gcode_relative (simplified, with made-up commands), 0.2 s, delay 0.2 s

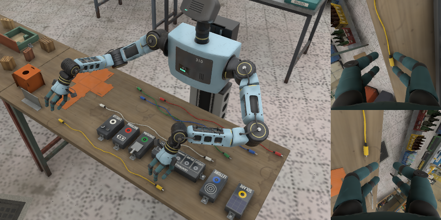R 572 -516 113, 59 -17 -79, 80 14 58, 29, tips 19 -23 131, 19 23 131, -19 23 131, -19 -23 131. L 571 118 65, 48 -15 -86, -82 27 -50, 30, tips 19 23 131, 19 -23 131, -19 -23 131, -19 23 131. Base. Camera 1138 559 1194, -57 -40 -72, -57 82 0

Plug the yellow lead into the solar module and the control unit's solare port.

T1 G91 G1 X-6.0 Y9.0 Z-12.5 A3.2 B2.7 C-0.8 S29.9
T2 G91 G1 X-0.4 Y0.6 Z-0.9 A0.3 B1.3 C3.3 S30.0
